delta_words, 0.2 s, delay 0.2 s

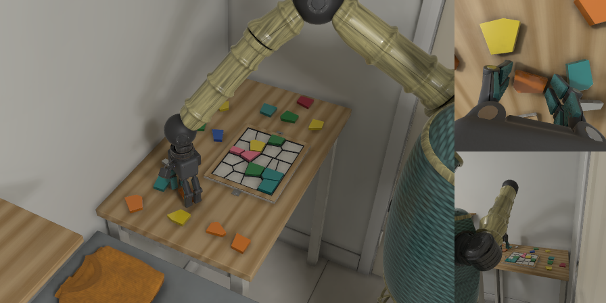R -130 1148 1129, 0 100 0, -54 0 84, 74. Base. Camera 1173, 0 66 75, 100 1 0

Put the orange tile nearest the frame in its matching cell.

R down 3 B500500500
